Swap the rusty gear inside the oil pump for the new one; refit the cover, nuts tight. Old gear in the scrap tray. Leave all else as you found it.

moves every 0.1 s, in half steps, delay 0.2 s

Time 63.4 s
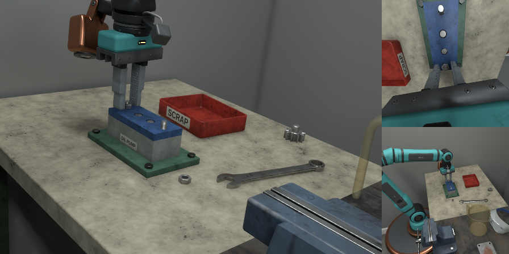C520 R479568451500600500428500431027

R498498499499640498500
R498498501499642498500
R500498500499640498500
R500498500500642500500
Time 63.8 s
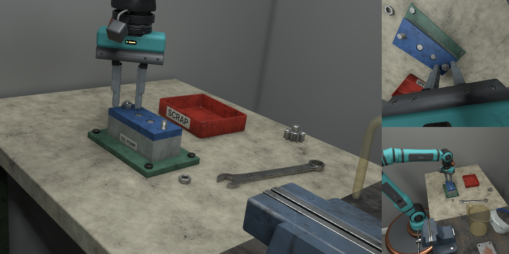C520 R479568451500600500400500506027

R499498498500642500500
R498498499500642500500
R498498499499640498500
R498498499499640498500
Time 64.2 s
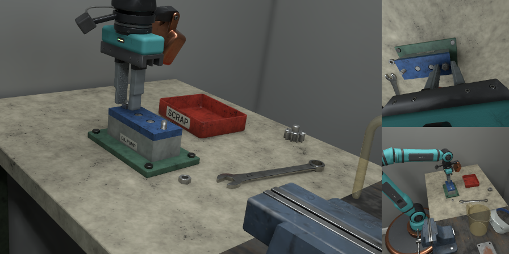C520 R479568451499600500436500577027

R498498499499640498500
R499498498500642500500
R500498500500642500500
R500498500500642500500
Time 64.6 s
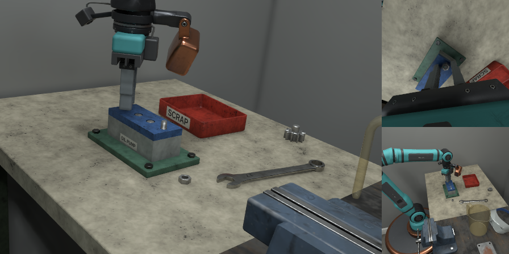C520 R479568451500600500513500599027

R498498501500642500500
R498498499500640500500
R498500499500636500500
R499500498500612500500
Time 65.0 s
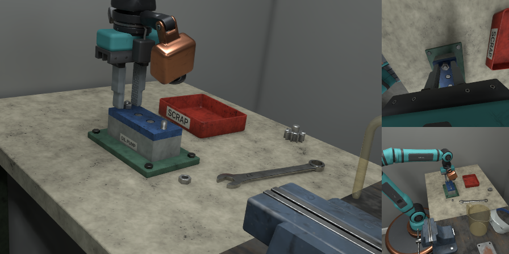C520 R479568451500600500582500558027

R500498500500582500500
R500498500500544500500
R498498501500520500500
hold
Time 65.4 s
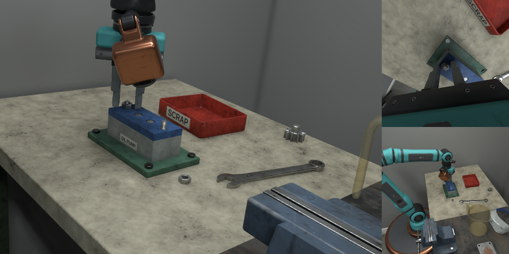C520 R479568451500600500600500499027

hold
R499498498
hold
R499498498500490500473
R499498498500474500500
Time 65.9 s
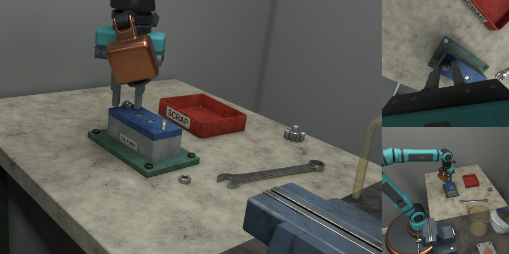C520 R479568451500600500600500494027

R499498498500444500500
R499498498500408500500
R499498498500378500500
R499498498499364498500
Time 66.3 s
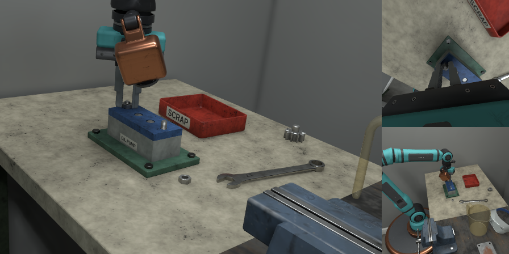C520 R479568451500600500598500520016

R499498498499360498500
R498498499499358498500
R498498499500358500500
R498498499500358500500
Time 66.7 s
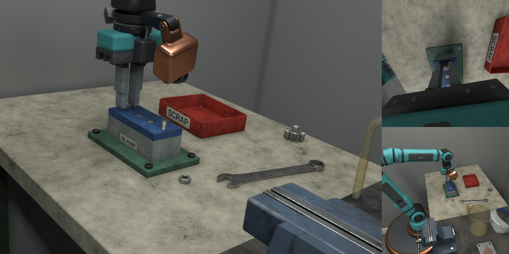C520 R479568451500600500562500579016

R498498499500358500500
R498498499500358500500
R498498499500356500500
R499498498501358502500
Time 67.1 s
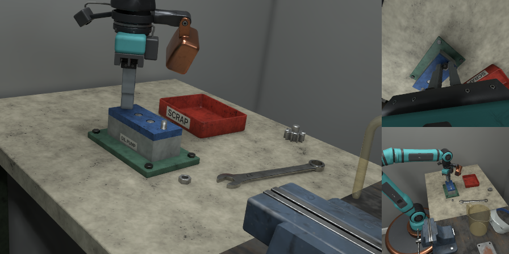C520 R479568451500600500484500599016

R499498498501358502500
R499498498501358502500
R499498498500358500500
R499498498500358500500
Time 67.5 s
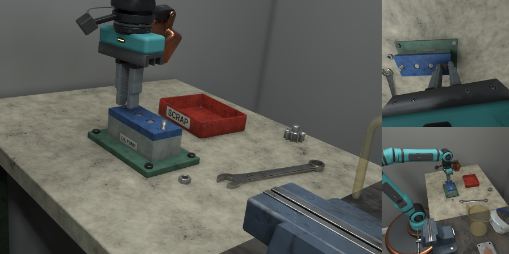C520 R479568451500600500416500555016

R499498498500358500500
R499498498500356500500
R499498498500356500500
R499498498500358500500
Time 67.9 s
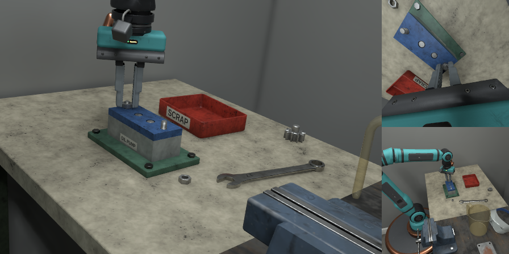C520 R479568451500600500403500475016

R499498498500358500500
R499498498500358500500
R499498498500358500500
R499498498500358500500
